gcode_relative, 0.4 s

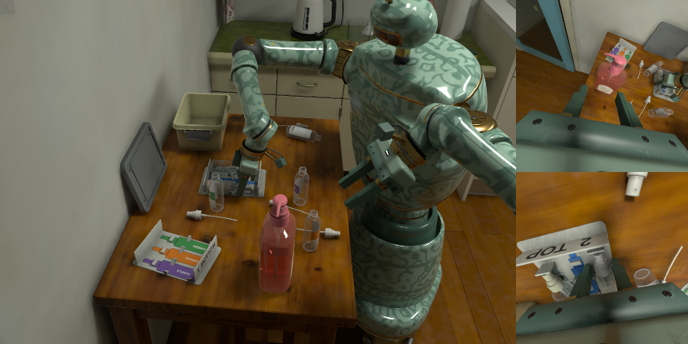R 554 -118 780, 22 -13 -97, 52 86 0, 35. L 515 293 1051, 64 -30 -70, -42 -91 0, 52. Base. Camera 993 817 1618, -37 -70 -60, -89 46 1

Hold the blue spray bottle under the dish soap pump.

T1 G91 G1 X0.3 Y-0.4 Z4.9 A0.0 B0.0 C0.0 S39.7
T2 G91 G1 X-0.1 Y-7.2 Z-4.6 A2.5 B-0.3 C-2.0 S67.7
